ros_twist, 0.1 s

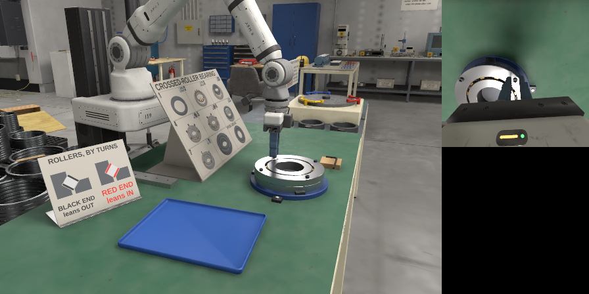R 608 25 65, -1 0 -100, -27 96 0, 16. Base. Camera 1012 -834 389, -54 78 -31, 83 56 -1

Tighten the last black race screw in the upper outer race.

twist: {linear: {x: 0.000, y: 0.000, z: 0.000}, angular: {x: 0.01, y: 0.00, z: 1.63}}
gripper: {position: 0.024}
cmd_vel: {linear: {x: 0.000, y: 0.000}, angular: {z: 0.00}}
